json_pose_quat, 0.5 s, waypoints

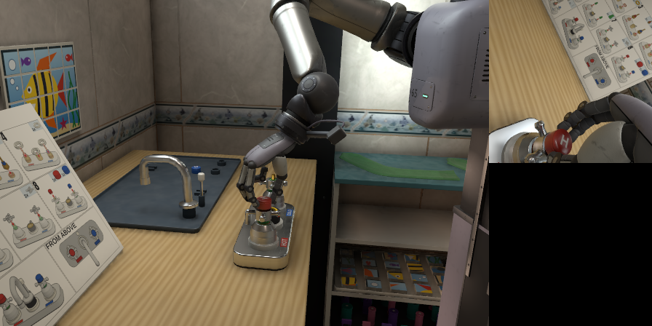R 420 64 110, -1 0 -100, 99 14 -1, 19, tips 12 24 104, 20 56 105, 5 55 104, -8 34 54. Base. Camera 544 784 396, -12 -95 -29, -99 12 1
{"arm": {"position": [0.420, 0.064, 0.110], "rotation": [0.006, -0.656, -0.755, 0.002], "gripper": 0.019, "thumb": [0.012, 0.024, 0.104], "index": [0.020, 0.056, 0.105], "middle": [0.005, 0.055, 0.104], "ring": [-0.008, 0.034, 0.054]}, "base": [0.000, 0.000, 0.000]}

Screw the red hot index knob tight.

{"arm": {"position": [0.417, 0.067, 0.111], "rotation": [0.001, -0.980, -0.199, 0.001], "gripper": 0.003, "thumb": [0.015, 0.041, 0.098], "index": [0.019, 0.045, 0.102], "middle": [0.005, 0.048, 0.102], "ring": [-0.008, 0.034, 0.051]}}
